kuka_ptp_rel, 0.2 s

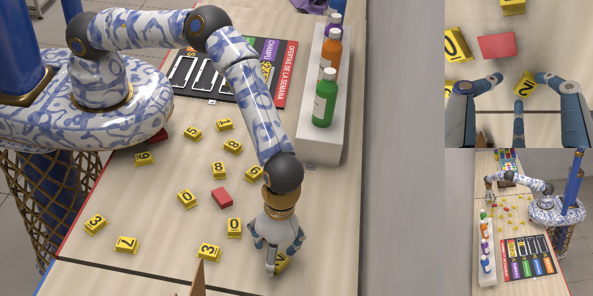R joints 12 67 -38 68 42 59 -23, 560 -304 29, -1 0 -100, 86 -50 -1, 62, tips 0 -39 147, 34 19 147, -34 19 147. Torso joints 583. Base. Camera 601 -959 945, -17 71 -68, 97 22 0

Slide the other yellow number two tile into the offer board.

PTP_REL {A1 0.10, A2 0.27, A3 0.14, A4 -0.09, A5 0.06, A6 -0.22, A7 -0.03}
GRIP(62.0)
